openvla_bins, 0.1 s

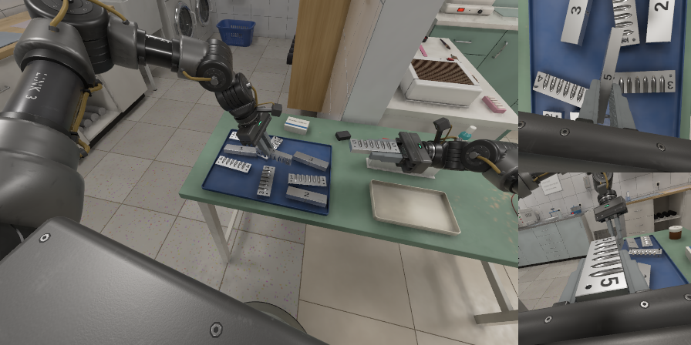R 307 -63 569, -99 -10 8, 12 -77 63, 40. L 27 -74 660, 43 58 69, -42 80 -42, 14. Camera 564, 0 -63 -78

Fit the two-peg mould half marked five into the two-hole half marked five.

128 128 128 128 128 128 69 111 133 125 137 128 121 0
